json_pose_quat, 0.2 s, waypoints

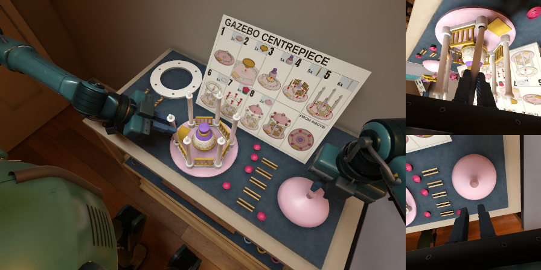R 441 -336 179, 1 0 -100, 1 -100 0, 17. L 399 51 142, 51 -58 -64, 81 56 13, 13. Base. Camera 168 -213 647, 43 30 -85, 57 -82 0
{"right": {"position": [0.441, -0.336, 0.179], "rotation": [0.000, -1.000, -0.005, -0.004], "gripper": 0.017}, "left": {"position": [0.399, 0.051, 0.142], "rotation": [0.402, 0.445, 0.788, -0.141], "gripper": 0.013}, "base": [0.000, 0.000, 0.000]}

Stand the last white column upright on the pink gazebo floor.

{"right": {"position": [0.441, -0.335, 0.179]}, "left": {"position": [0.398, 0.051, 0.139], "gripper": 0.008}}
